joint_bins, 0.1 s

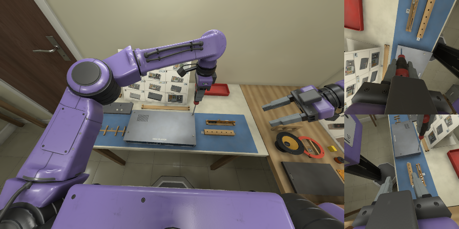R joints 127 101 75 116 -6 -115 -24, 362 -332 258, 2 71 -71, 100 -3 0, 55. L joints 111 -4 82 64 -31 -111 14, 493 -102 210, 0 0 -100, -100 -1 0, 30. Torso joints 665. Base. Head 2 55. Camera 122 2 590, 57 2 -82, 4 -100 0

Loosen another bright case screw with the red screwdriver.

128 128 128 128 128 128 128 149 121 129 138 129 122 118 90 0 128 128 128 128 128 128
